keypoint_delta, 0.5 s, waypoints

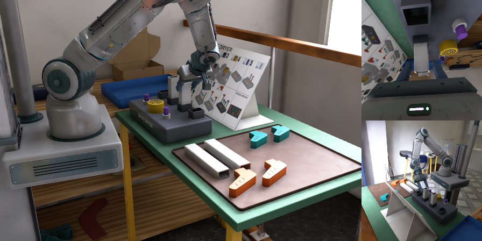R 13 398 1368, -31 71 63, -89 1 -46, 54. Base. Camera 560, -1 36 93, 100 2 0

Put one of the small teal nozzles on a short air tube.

R514462478521517483525532476
